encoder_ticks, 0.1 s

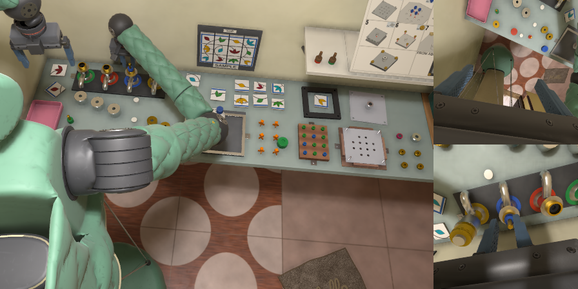R joints 34 29 -40 97 43 -104 49, 767 -196 943, 0 0 -100, 17 98 0, 26. L joints 164 -2 -140 135 -17 33 -126, 444 -37 1347, 0 0 -100, 0 -100 0, 110. Torso joints 895. Camera -303 -366 2200, 47 -10 -88, -11 -99 6
2431,2379,1594,3150,2538,863,2609,26,3919,2030,460,3583,1857,2424,612,110,895

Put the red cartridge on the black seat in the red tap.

2383,2404,1600,3227,2537,852,2642,26,3919,2030,460,3583,1857,2424,613,110,895
